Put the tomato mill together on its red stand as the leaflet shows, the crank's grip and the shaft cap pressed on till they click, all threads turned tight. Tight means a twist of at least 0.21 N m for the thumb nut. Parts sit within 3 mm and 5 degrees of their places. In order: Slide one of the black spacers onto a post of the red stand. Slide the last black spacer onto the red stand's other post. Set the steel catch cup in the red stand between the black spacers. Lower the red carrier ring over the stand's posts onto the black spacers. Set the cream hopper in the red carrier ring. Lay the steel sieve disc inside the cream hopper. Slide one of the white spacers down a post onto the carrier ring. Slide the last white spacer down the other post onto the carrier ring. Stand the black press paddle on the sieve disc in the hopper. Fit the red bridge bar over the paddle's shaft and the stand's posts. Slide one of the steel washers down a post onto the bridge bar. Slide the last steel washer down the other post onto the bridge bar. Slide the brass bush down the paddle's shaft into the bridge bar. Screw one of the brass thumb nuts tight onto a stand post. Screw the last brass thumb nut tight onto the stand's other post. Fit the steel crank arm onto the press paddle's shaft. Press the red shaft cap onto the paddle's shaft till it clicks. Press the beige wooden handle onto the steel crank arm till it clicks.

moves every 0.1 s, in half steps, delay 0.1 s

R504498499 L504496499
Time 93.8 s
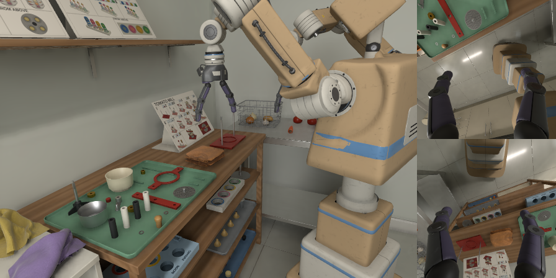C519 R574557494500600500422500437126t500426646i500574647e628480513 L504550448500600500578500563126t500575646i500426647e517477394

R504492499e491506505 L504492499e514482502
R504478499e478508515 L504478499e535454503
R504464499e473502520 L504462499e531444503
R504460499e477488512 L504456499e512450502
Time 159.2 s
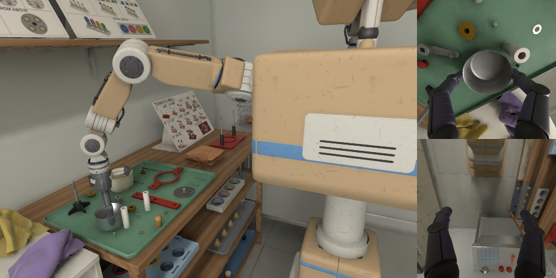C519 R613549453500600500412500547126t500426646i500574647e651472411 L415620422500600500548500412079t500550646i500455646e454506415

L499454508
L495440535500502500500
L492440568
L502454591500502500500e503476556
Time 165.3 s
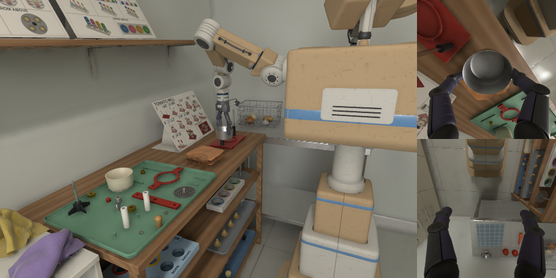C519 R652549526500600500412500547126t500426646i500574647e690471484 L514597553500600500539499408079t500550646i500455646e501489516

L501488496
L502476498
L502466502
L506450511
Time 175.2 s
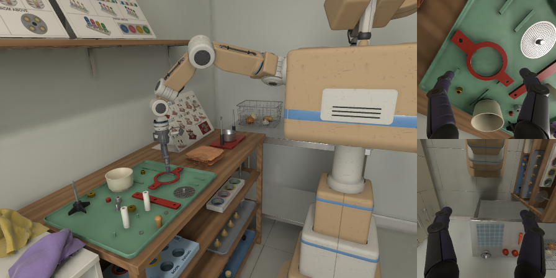C519 R652549526500600500412500547126t500426646i500574647e690472484 L450611493501600500527500404126t500571646i500429647e494504483

hold
L502498498500500502500
hold
hold
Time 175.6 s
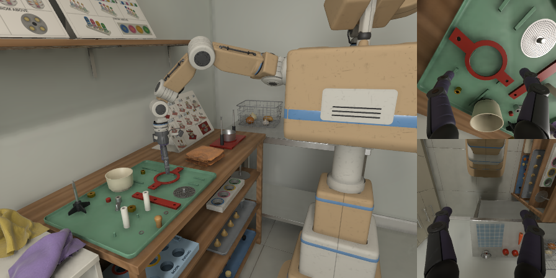C519 R652549526500600500412500547126t500426646i500574647e690472484 L449612493500600500527500404126t500571646i500429647e494504483

L502496500
hold
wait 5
L502508498500502500500
L502522498
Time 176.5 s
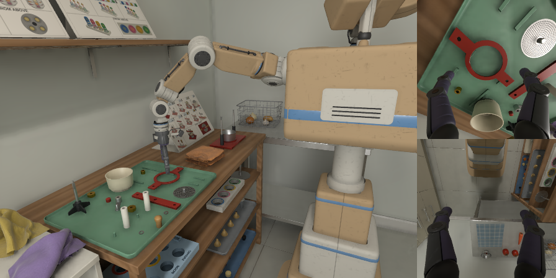C519 R652549526500600500412500547126t500426646i500574647e690472484 L449612493500600500527500404126t500571646i500429647e494504483

L500538498
L500546498500502500500
L500544500
L502536500
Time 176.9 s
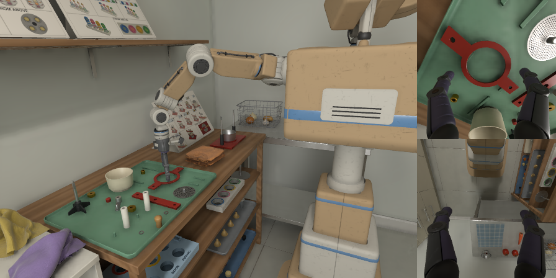C519 R652549526500600500412500547126t500426646i500574647e690472484 L449621492500600500526500403126t500571646i500429647e493511484

L504526497
L502518498
hold
hold
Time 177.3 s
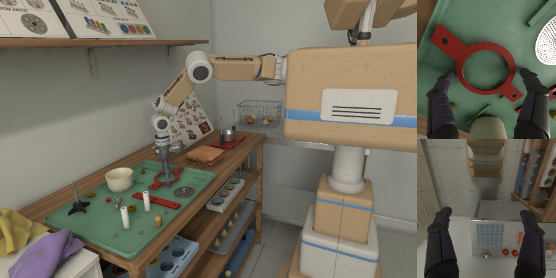C519 R652549526500600500412500547126t500426646i500574647e690472484 L449627493500600500526500403126t500571646i500429647e492516484

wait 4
L504498499
hold
hold
hold
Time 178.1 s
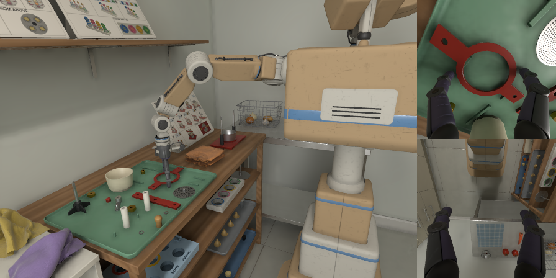C519 R652549526500600500412500547126t500426646i500574647e690472484 L449627493500600500526500403120t500568646i500432647e492516484

Lt500494500i500505500
hold
Lt500495500i500505500
Lt500497500i500505500
Li500505500
Lt500498500i500505500
Lt500497500i500505500
Lt500497500i500505500
Lt500497500i500501500
Lt500499501i500505501
Lt500494502i500514502
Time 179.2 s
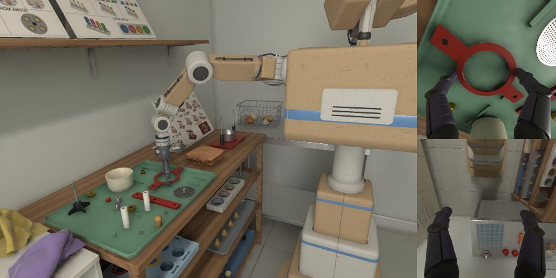C519 R652549526500600500412500547126t500426646i500574647e690472484 L449627493500600500526500403106t500561646i500439646e491516484

Lt500488502i500523502
Lt500486501i500524501
Lt500485501i500524501
hold
Lt500486501
hold
L502496498
L502494498
L502486498
